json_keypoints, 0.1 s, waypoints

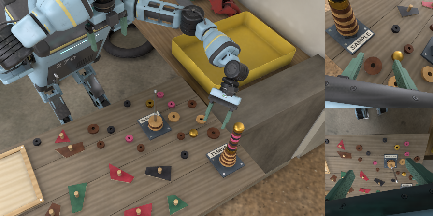R 365 18 374, 0 0 -100, 0 100 0, 110. L 700 221 70, 21 -67 -72, -95 -31 1, 63. Base. Camera 1081 -413 1033, -46 43 -78, 67 74 1
{"right": {"points": [364.5, 17.6, 494.0, 364.8, -47.4, 374.0, 364.7, 82.6, 373.9]}, "left": {"points": [674.9, 300.8, 155.4, 661.2, 208.2, 69.8, 739.6, 233.8, 69.2]}, "base": [0.0, 0.0, 0.000]}

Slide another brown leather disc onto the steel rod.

{"right": {"points": [364.6, 17.4, 494.0, 364.8, -47.6, 374.0, 364.8, 82.4, 374.0]}, "left": {"points": [675.6, 302.1, 149.2, 662.7, 209.7, 63.2, 741.0, 235.7, 63.1]}, "base": [0.3, 0.6, 0.000]}
